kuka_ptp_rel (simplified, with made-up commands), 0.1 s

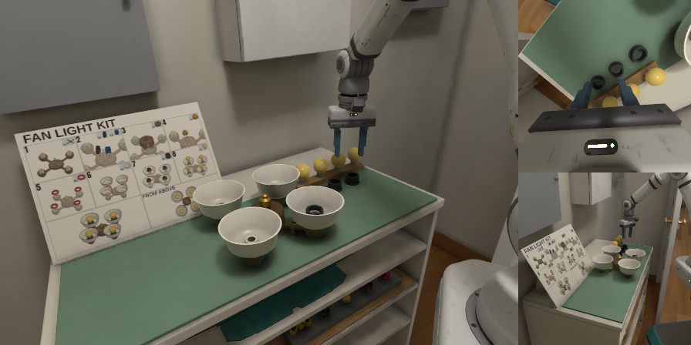R joints 46 26 107 0 48 16, 411 -366 122, 0 1 -100, 89 46 1, 50. Torso joints 491. Base. Camera 216 378 429, 49 -76 -43, -85 -52 -7

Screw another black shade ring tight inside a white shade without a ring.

PTP_REL {A1 0.85, A2 2.19, A3 -1.55, A4 -0.29, A5 -0.49, A6 -7.46}
